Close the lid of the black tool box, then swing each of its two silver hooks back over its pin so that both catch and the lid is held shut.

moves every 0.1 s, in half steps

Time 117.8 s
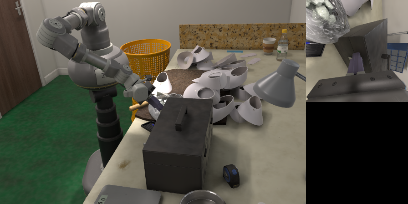C527 R494664546569564468558423472000e386574561

R498498494
hold
hold
R486492505500502500510
R473486516500502500521
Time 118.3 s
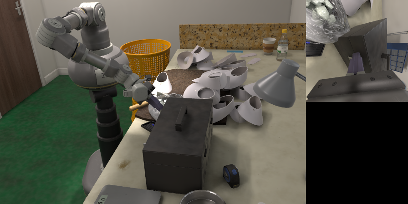C527 R493663547569564467558423472000e386574561

R455476523
R443468525500500502540
R433458526502502506527
R430452528505504510531
R426444530507506514500
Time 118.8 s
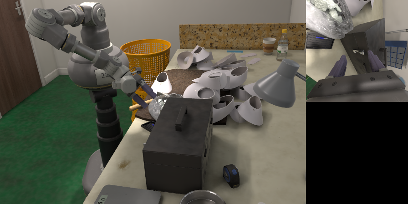C527 R480655552567567467560426470069e377564565

R426440532509506518530
R426438532509506520500
R432440532511506519500
R453458523
R475478511504504508500
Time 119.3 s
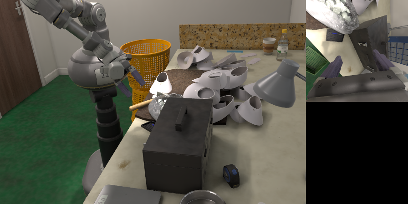C527 R467644558557576469567435463094e375538573

hold
hold
hold
hold
hold
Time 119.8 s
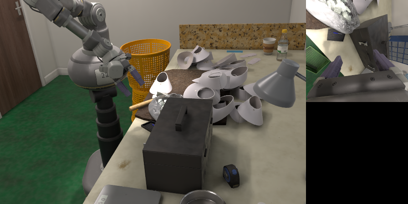C527 R466643558556577469567436462094e376536574

hold
hold
hold
hold
hold
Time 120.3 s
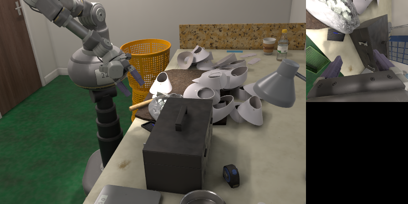C527 R466643558556577469567436462094e376536574

done
